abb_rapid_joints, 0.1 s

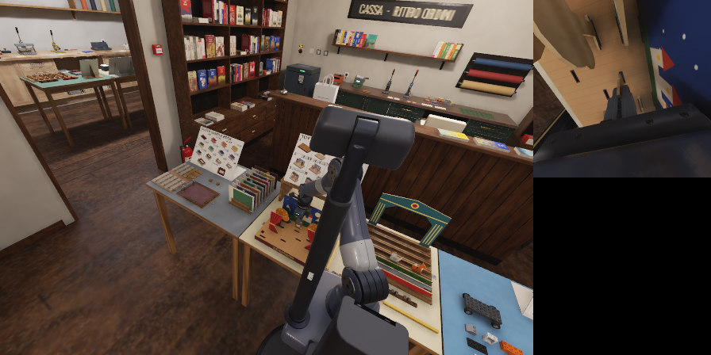R joints -43 51 84 0 45 -45, 411 330 81, 0 0 -100, 100 -4 0, 4. Torso joints 582. Base. Camera -453 137 972, 73 36 -58, 49 -87 9
MoveAbsJ [-43.2,51.0,83.9,0.1,45.1,-44.9], vmax, fine, tool0;
g_MoveTo 3.6;
Set_torso [582.2];
Set_base [0.0,0.0,0.0];

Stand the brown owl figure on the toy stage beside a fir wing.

MoveAbsJ [-43.1,51.3,84.0,0.1,44.8,-44.9], vmax, fine, tool0;
g_MoveTo 0.1;
Set_base [0.0,-0.1,0.0];
